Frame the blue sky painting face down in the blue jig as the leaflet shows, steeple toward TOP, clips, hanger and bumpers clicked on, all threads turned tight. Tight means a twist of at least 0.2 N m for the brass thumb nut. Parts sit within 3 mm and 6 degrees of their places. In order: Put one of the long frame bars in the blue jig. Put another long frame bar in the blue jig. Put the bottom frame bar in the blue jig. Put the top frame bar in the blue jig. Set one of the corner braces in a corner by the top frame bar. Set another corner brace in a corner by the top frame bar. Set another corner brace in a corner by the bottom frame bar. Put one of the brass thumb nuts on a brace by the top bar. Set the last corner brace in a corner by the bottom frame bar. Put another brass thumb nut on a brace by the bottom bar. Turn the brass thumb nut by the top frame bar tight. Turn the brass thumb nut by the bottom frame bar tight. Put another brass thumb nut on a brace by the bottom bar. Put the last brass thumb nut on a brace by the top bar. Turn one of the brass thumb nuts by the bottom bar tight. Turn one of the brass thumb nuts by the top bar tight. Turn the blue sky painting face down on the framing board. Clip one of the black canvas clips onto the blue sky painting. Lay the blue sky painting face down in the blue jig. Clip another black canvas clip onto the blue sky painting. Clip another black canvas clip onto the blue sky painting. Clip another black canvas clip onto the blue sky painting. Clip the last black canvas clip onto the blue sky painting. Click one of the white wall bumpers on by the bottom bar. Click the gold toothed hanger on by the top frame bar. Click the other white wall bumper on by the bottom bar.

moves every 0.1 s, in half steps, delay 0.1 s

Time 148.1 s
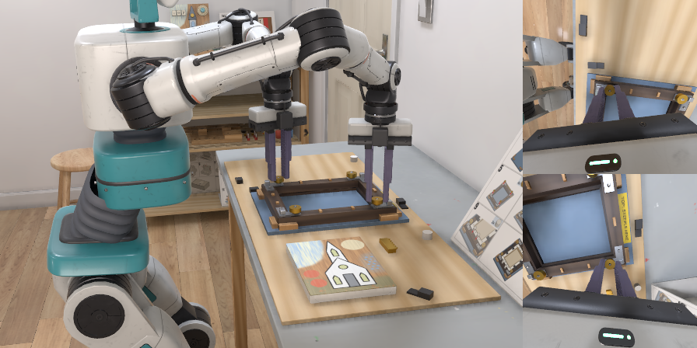C520 R561634565500600499598500481023e525539506 L509634603500600500590500543024e488553674

hold
R500500500
hold
R501500499500494500500 L501500499500494500500
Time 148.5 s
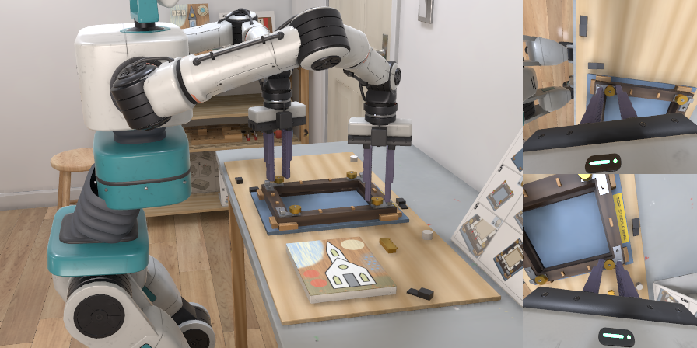C520 R562634566500600500598499478029e524539506 L509634603500600500590500543030e488553675

R500500500500472500500 L503502500500472500500e501492496
R500500500500444500500 L500502500500446500500
R500500500500416500500 L500500500500418500500
R500502500500400500500 L500500500500398500500
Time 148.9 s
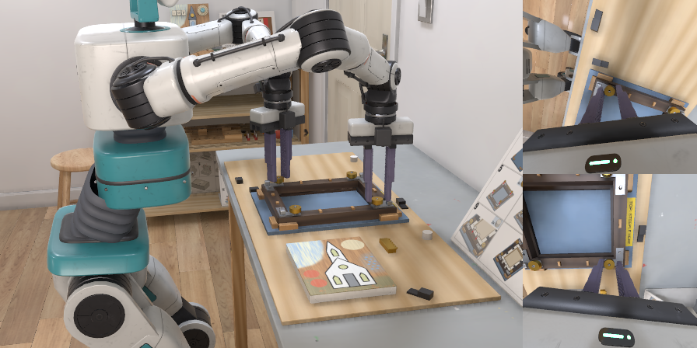C520 R562633565501600500600499508029e525540505 L509634603500600500574500567030e488552674

R500500500500392500500 L500500500500392500500e500492497
R500500500500390500500 L500500500500390500500
R500500500500390500500 L500500500500390500500
R500500500500390500500 L500500500500390500500e500492497
